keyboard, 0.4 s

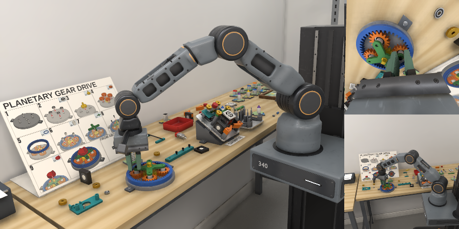R -142 427 905, 1 100 1, -100 1 -8, 15. Base. Camera 482, -2 29 96, 100 7 0

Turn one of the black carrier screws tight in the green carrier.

> d16 w6 x3 B 1 0 0.1
